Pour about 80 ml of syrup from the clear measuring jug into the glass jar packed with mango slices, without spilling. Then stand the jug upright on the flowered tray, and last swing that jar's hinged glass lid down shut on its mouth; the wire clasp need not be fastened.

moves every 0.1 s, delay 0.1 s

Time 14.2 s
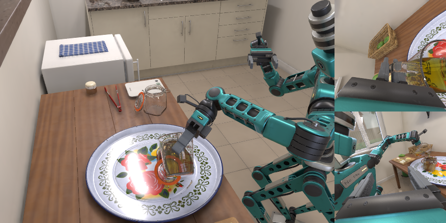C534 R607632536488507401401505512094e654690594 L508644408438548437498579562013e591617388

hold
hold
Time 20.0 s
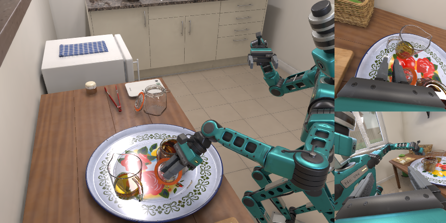C534 R608632536488507401401505512094e654690594 L500677418427565479469495595012e594635381

L526499514498517505491e528573497
L526500513498516505500
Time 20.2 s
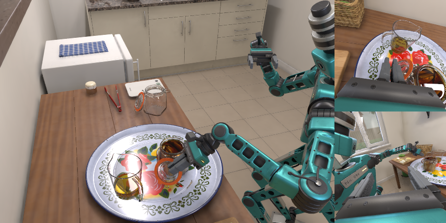C534 R608632536488507401401505512094e654690594 L506676422422562489482495598005e599654378

L525503513498516505500
L523508513498515504500
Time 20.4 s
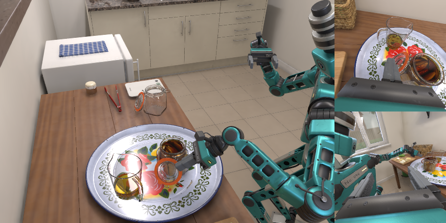C534 R608632536488507401401505512094e654690594 L512676425419558498494496600000e606667379

L521512512499513504500
L520516512499511504500
